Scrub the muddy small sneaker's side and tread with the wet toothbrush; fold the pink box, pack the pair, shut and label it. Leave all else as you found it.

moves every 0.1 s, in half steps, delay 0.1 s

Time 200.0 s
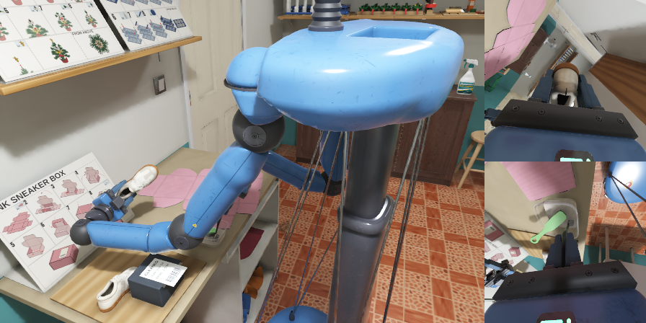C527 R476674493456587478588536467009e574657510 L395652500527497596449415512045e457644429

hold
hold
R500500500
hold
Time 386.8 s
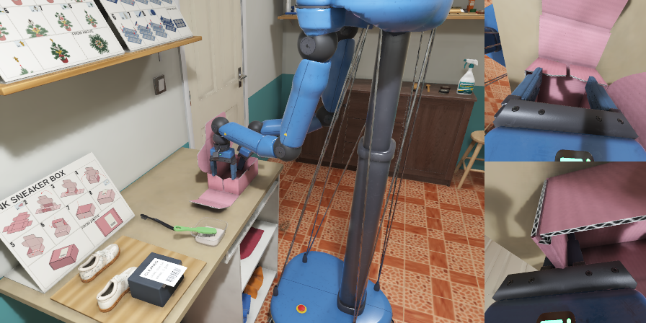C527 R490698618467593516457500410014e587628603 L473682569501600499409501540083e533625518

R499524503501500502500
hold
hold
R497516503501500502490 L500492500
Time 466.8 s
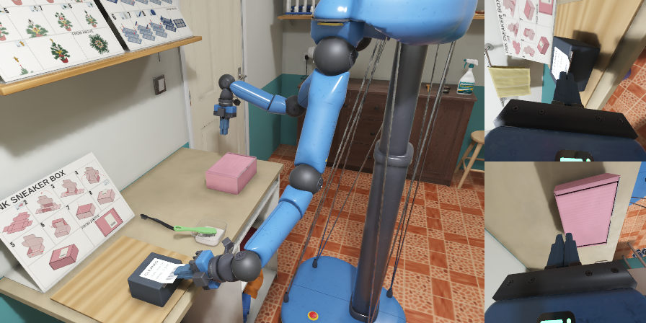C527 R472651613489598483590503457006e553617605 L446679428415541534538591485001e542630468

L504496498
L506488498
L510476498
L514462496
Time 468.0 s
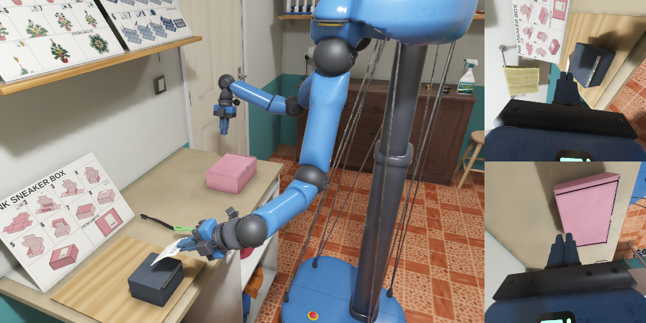C527 R472651613489598483590503457006e553617605 L451654431417546532543589484000e547632474

L493492618493488479500
L495504623496490480500
L497506621497492484500
L497506621496494486500
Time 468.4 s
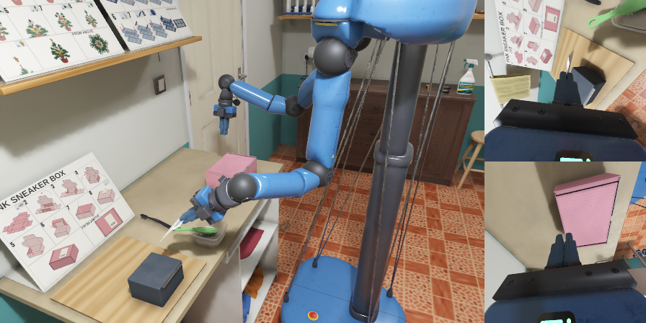C527 R472651613489598483590502457006e553617605 L449652457423560522558580484000e555635489

L497504621495496489500
L495504622497496493500
L495504623498498494500
L495502623497500497500
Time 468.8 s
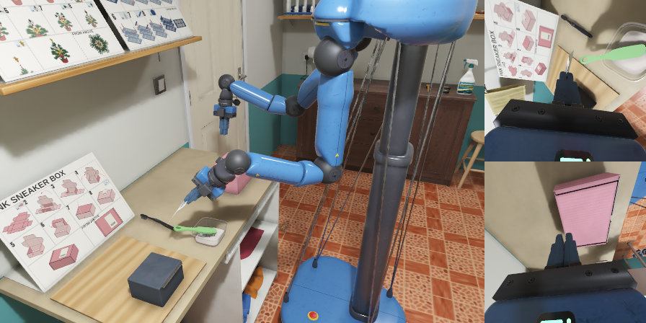C527 R472651613489598483590502457006e553617605 L448653484428567517565574484000e564636495

L495502623496502502500
L503502625497502503500
L511502624498502505500
L519502622501504508500
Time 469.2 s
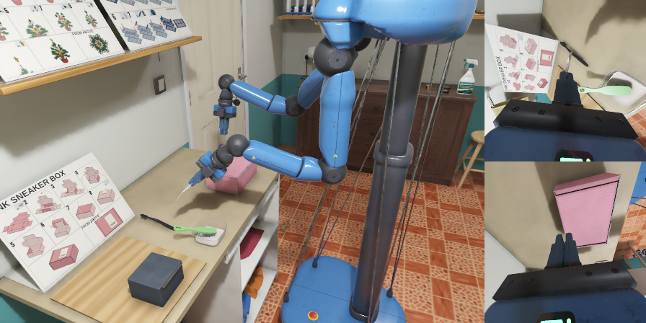C527 R472651613489598483590502457006e553617605 L449653512427567515564575481000e568636494

L528502623502506510500
L534502622503508512500
L538502621504510514500
L540500622504512516500
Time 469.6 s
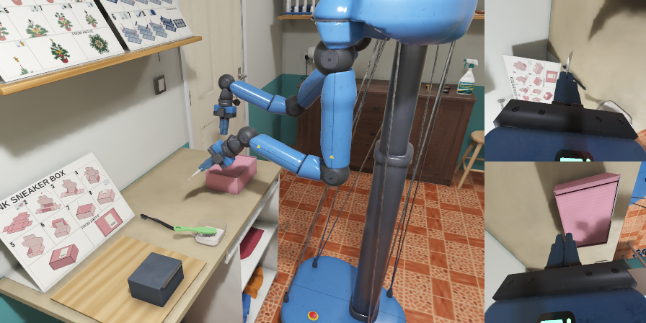C527 R472651613489598483590502457006e553617605 L455653539422560519556580480000e569635491

L540500622506512515500
L540500622509512516500
L540502622511514517500
L540500622513514516500
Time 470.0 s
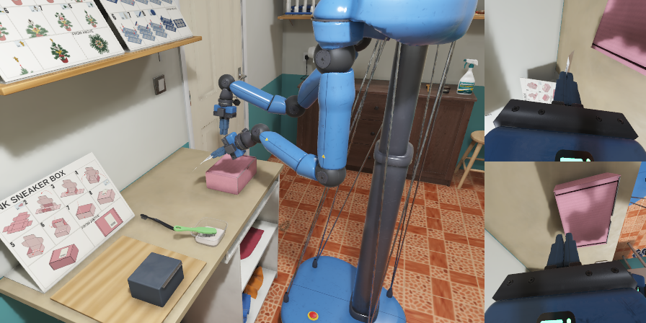C527 R472651613489598483590502457006e553617605 L465653566417548528544588480000e566636490

L539500618513514516500
L532500597512512512500
L522500567508508508500
L510500535504506505500
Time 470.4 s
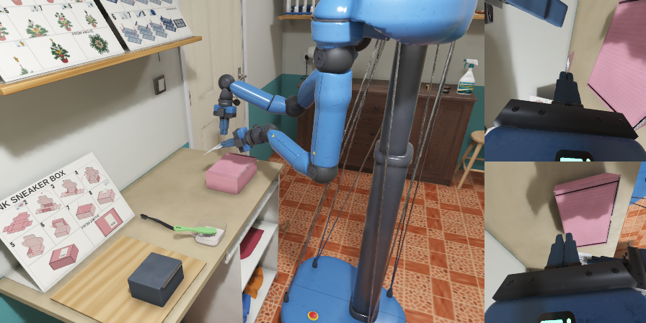C527 R472651613489598483590502457006e553617605 L473652590415536539532593484000e561636495

hold
hold
hold
hold
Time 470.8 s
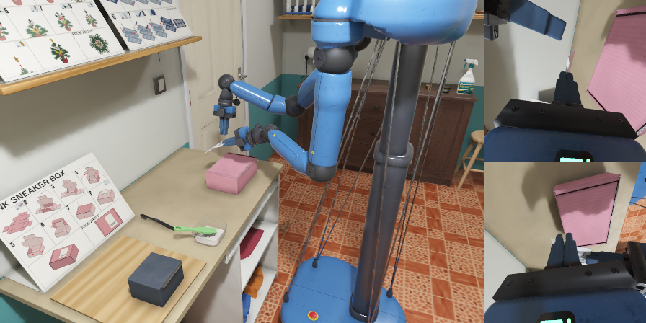C527 R472651613489598483590502457006e553617605 L473652592416534542530594485000e560636497

hold
B498498501
B491491502
L503500501 B482482503
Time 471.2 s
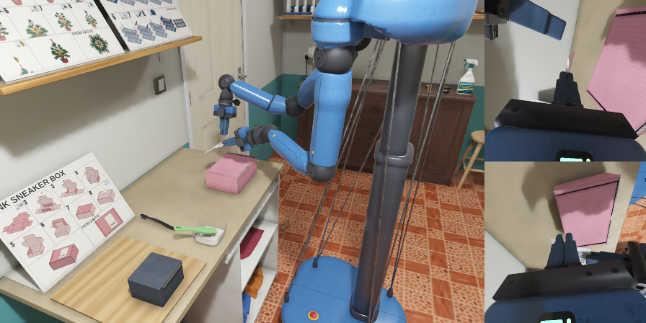C527 R472651613490598483590502457006e553617605 L474653592416534541531594485000e561636497

B476475505
B475474505
B478477504
B485484503
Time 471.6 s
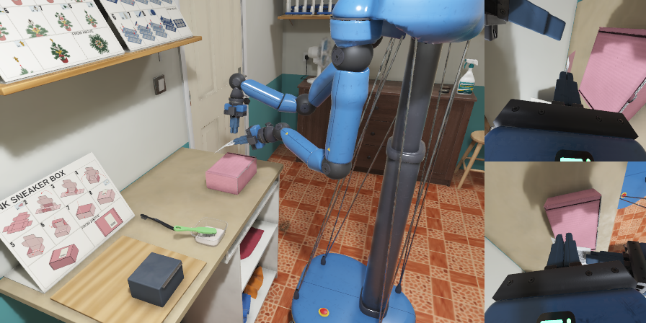C527 R486650617489598483591503458006e564617609 L488652596415534540530594485000e573636502

hold
hold
hold
hold
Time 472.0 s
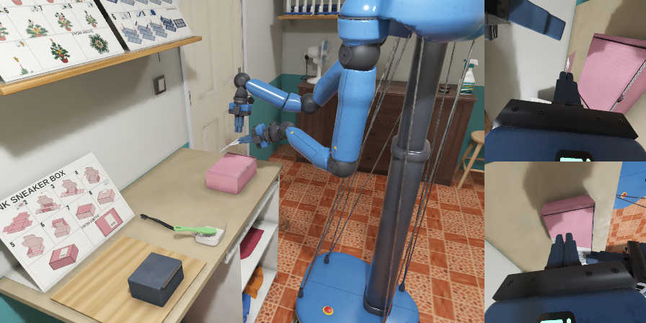C527 R488651618490598483591502458006e569617611 L490653597415534540531594486000e579636504

hold
hold
hold
hold
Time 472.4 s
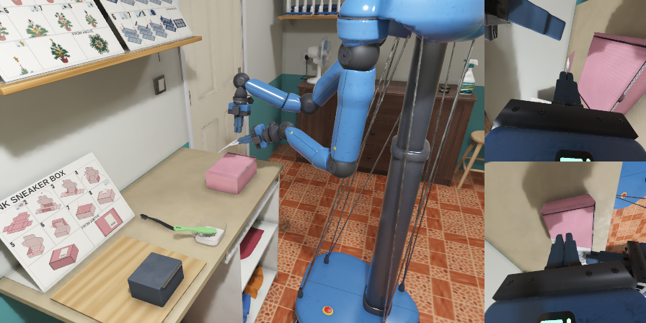C527 R489650618489598483591503458006e569617611 L491652597415534540531594485000e579636504

hold
hold
L491526499500498500500
L486548502
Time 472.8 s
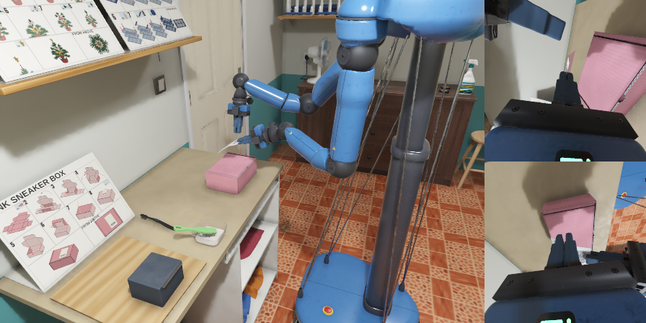C527 R488651617490598483591502458006e569617611 L489654597415534540531594486000e579636504

L491534504
L496512502
L499502498
hold
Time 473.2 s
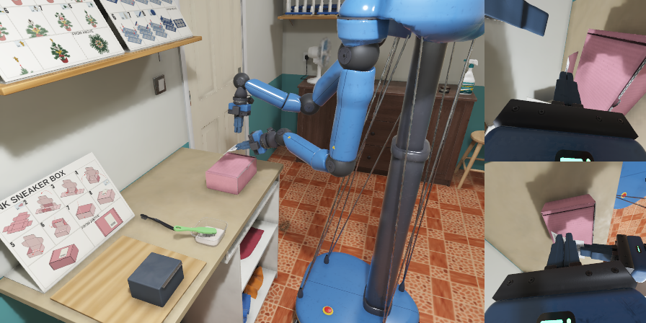C527 R489651618490598483591503458006e569617611 L488660597415534539531594486000e578636505

hold
hold
hold
L501498502
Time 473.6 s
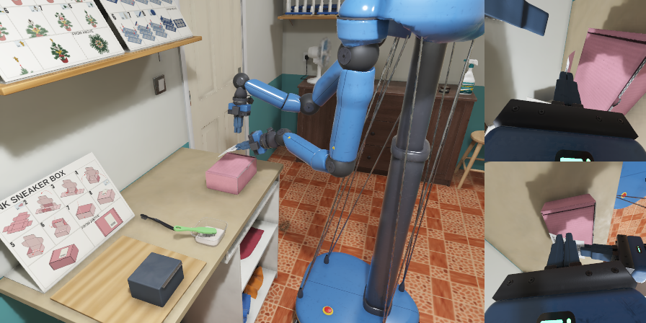C527 R489651618490598483591502458006e569617611 L488660597415534539531594486000e578636505

hold
hold
hold
L508514499
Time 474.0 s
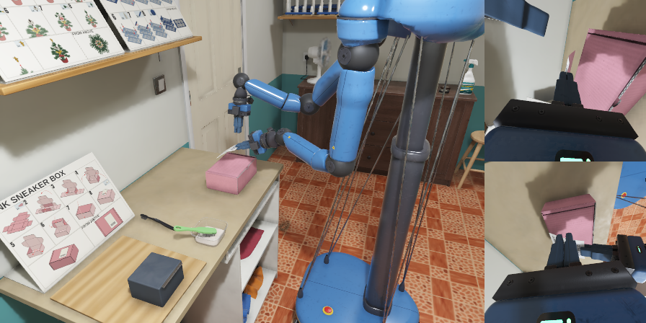C527 R489651618490598483591502458006e569617611 L488660597415534539531594486000e578636505

R499502498 L514530496
R489512489501500502500 L512532497
R478526479500500504500 L506528498
R470538469500500504500 L506526498
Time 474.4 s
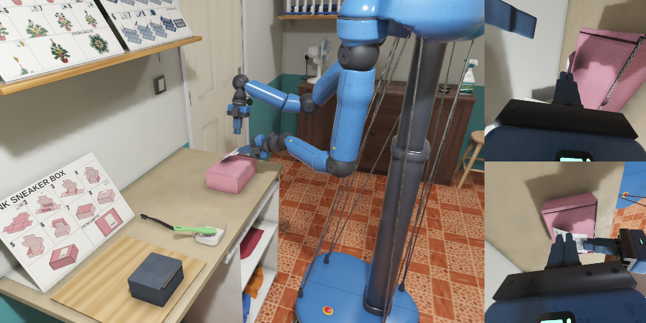C527 R487653616489598483591503458006e569617611 L490665597414534539531594486000e578636504

R462546462500500506500 L507524497
R460550461 L509522496
R460550461 L508522494
R462546462 L507522495
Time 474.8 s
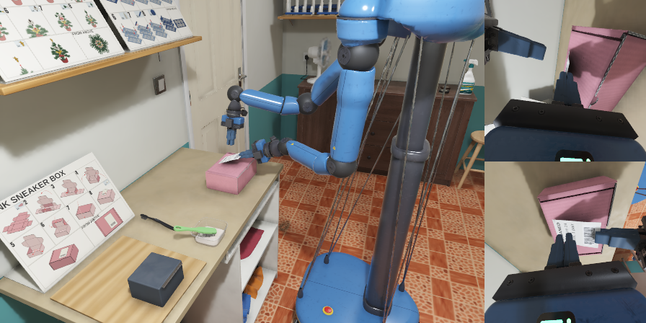C527 R478663608486598483591506458006e566615608 L491671596414534539531594486000e579636504

R465544463500500500500 L506522498
R470538469500500496500 L504522498
R477530477500500494500 L502520499
R489532489 L502512499
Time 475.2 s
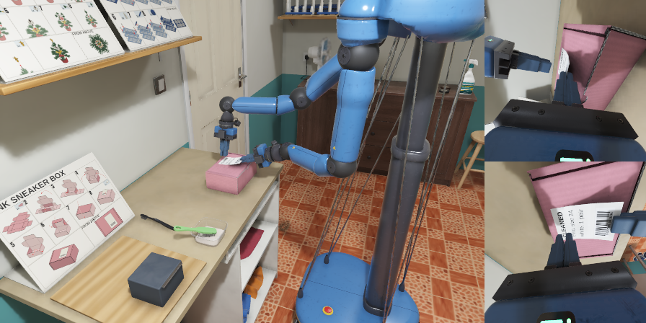C527 R471673601489598483591504459006e558608605 L492676596414534539531594486000e579636504

R498536496
R502532499500500500500
R503522501
R502512499
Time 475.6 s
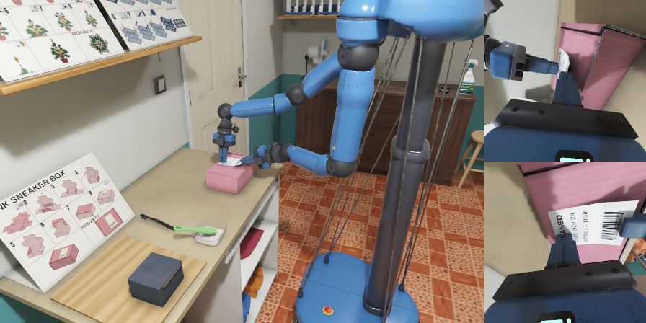C527 R470680600490598483591502459006e554604604 L492677595414534539531594486000e578636504

hold
L501500502499500498500
hold
hold
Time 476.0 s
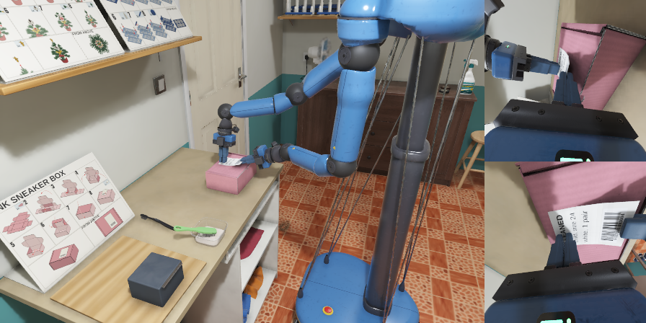C527 R470680600490598483591503459006e554603604 L493677595415534539531594486000e578636504

L500500500500500500513
hold
hold
hold
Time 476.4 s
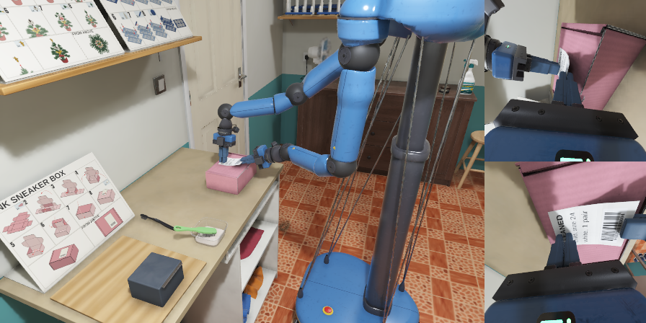C527 R470680600489598483591503459006e554603604 L493677595415534539531594486008e578636504

hold
hold
hold
hold
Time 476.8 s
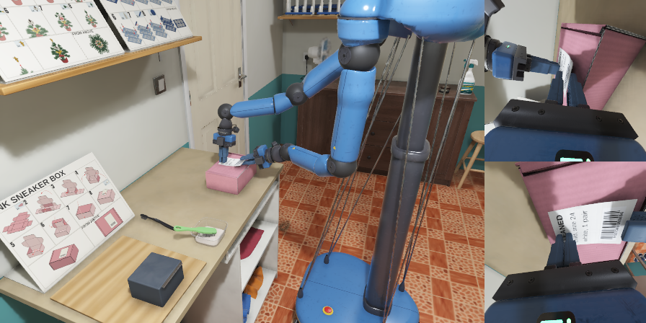C527 R470680600489598483591503458006e554603604 L493677595415534539531594486013e578636504

L496502502
hold
L496502502
hold
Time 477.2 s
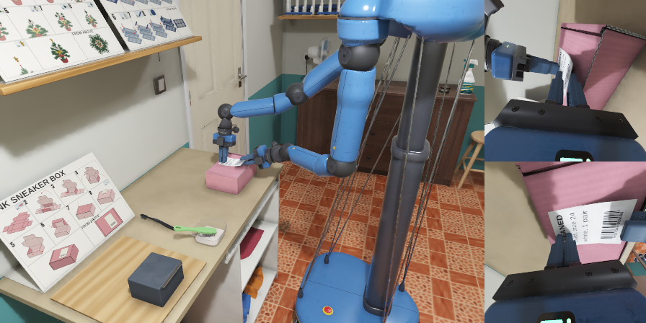C527 R470680600489598483591503458006e554603604 L493677596415534539531594486013e578636504

hold
L508500494
L520498490
L529494486
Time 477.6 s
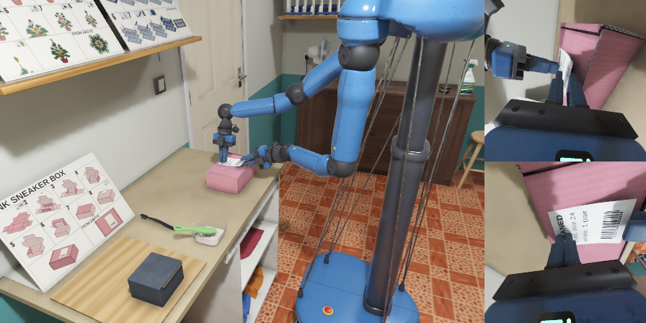C527 R470680600489598483591503458006e554603604 L494677595415534539531594486013e579636504

L527490482
L505482455498500496500
R501508502500500500530 L479472431497502493507
R500492500 L463462422
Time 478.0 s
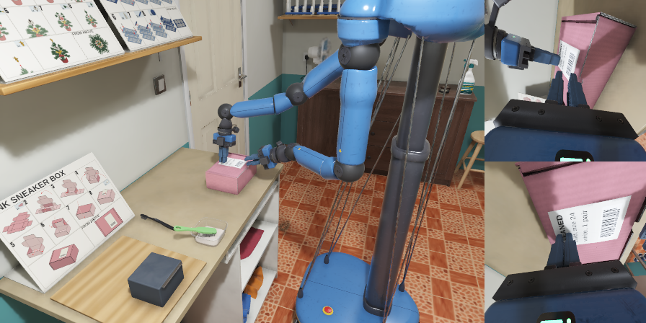C527 R470680600489598483591503459006e554603604 L497673587415537539533593485013e582636496

R506478498 L456454427499500498513
R533480486 L456450436501498502500
R565494473 L461450443502498506515
R557512476 L468456450
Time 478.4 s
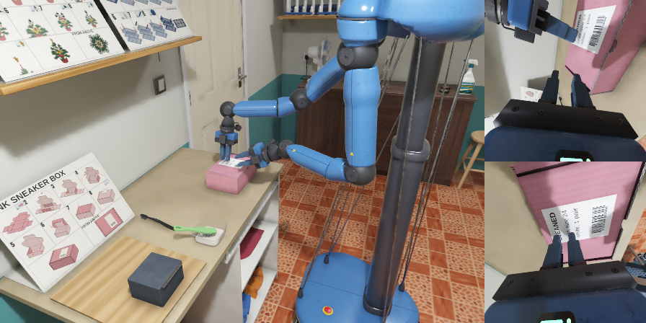C527 R475677597489598483591503458022e559609603 L487663571416538539534593485030e590635489

R526528489 L474466459500498506500
R504528498 L481480475
hold
R498496501
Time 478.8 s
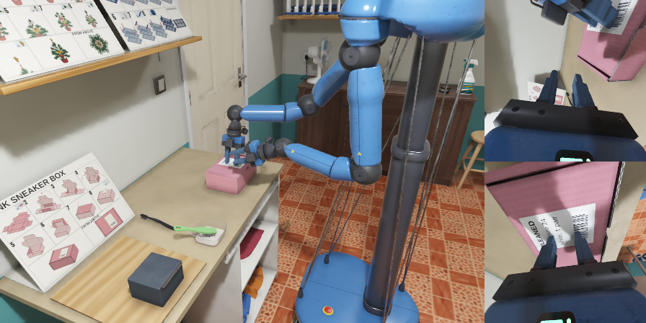C527 R481680595489598483591503458036e566615602 L483657564415534539531594486030e594634489

R500480500 L496502502
R515476494
R535488485
R533510486
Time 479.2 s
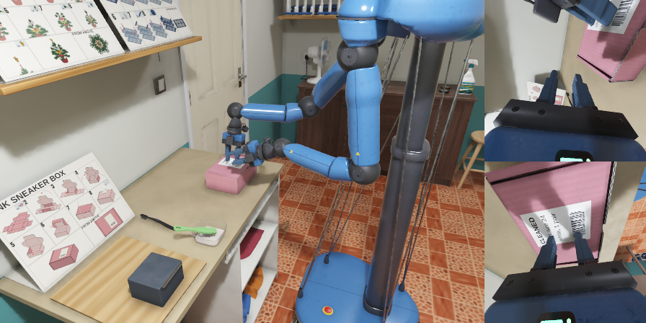C527 R482677594489598483591503458036e568617601 L482657564415535539532594486030e593634489

R515528494
R502528499
hold
R498496501
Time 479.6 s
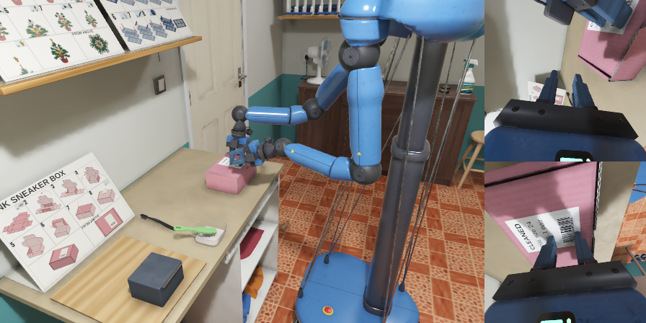C527 R486680593489598483591503458036e572620601 L483657564414534539531594486030e593634489

R498476501
R504454516
R517444534
R523440545
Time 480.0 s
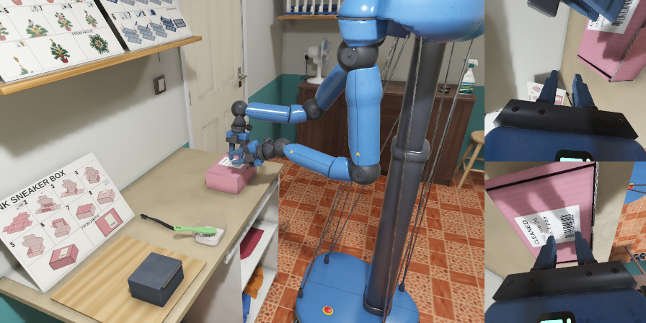C527 R486674595489598483591503458036e572620601 L482657564415535539532594486030e593634489

R522438547
R519440546
R519444546
R513460531
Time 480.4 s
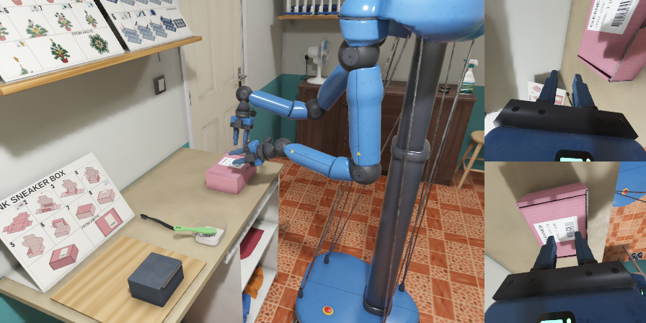C527 R491660605489598483591503458036e575622605 L483657564414534539531594486030e593634489

hold
R503498501
hold
hold
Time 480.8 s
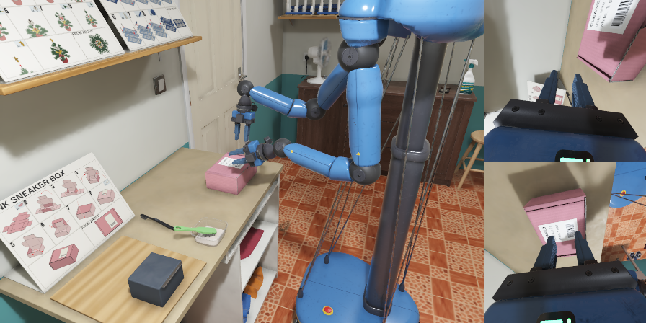C527 R493657608489598483591503459036e575622607 L483657564414534539531594486030e593634489

hold
hold
R499498503 L502500499
hold
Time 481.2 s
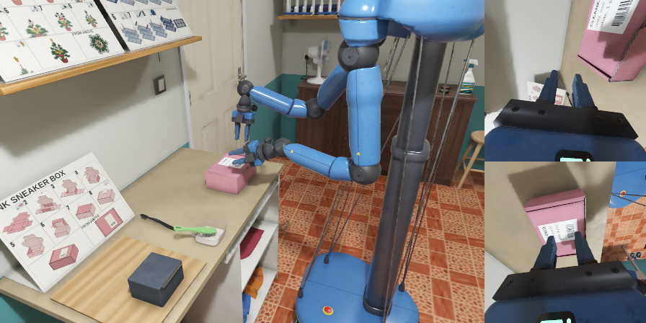C527 R493657608489598483591503459036e575622607 L483657564414534539531594486030e593634489

hold
hold
hold
hold
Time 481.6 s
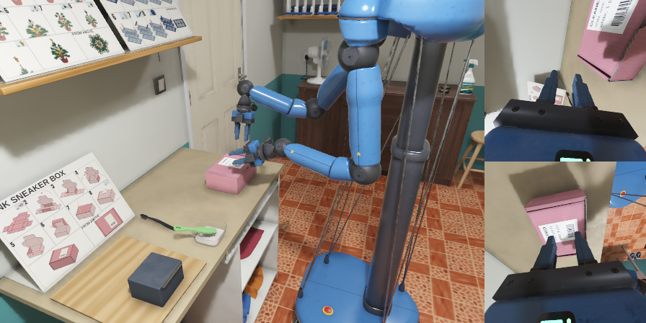C527 R493657609489598483591503459036e575621607 L483657564414534539531594486030e594634489

hold
hold
hold
hold
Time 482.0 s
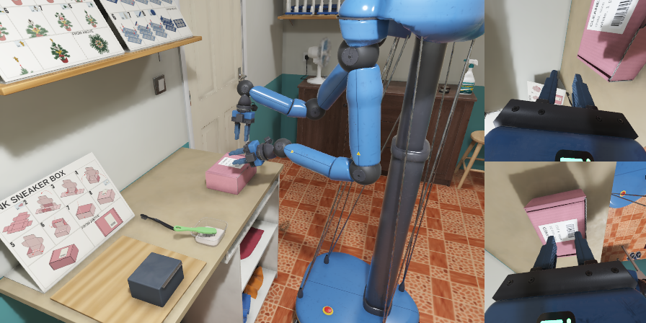C527 R493657609489598483591503458036e575621607 L483657564414534539531594486030e594634489

hold
hold
hold
hold
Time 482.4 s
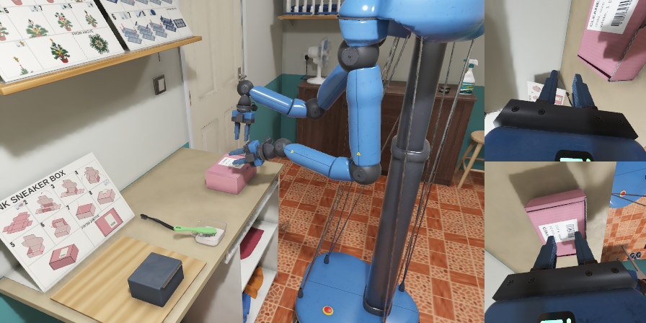C527 R493657609489598483591503458036e575621607 L483657564414534539531594486030e594634489

hold
hold
hold
hold
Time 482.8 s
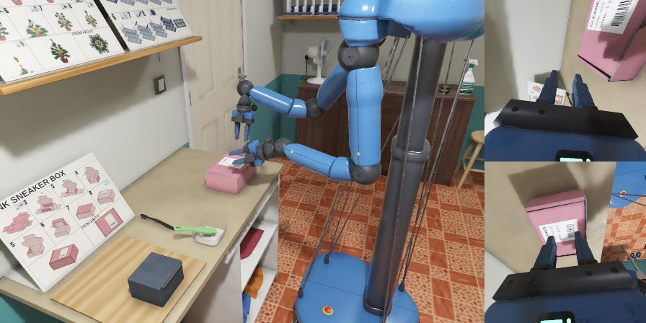C527 R493657609489598483591503458036e575621607 L483657564414534539531594486030e594634489

done
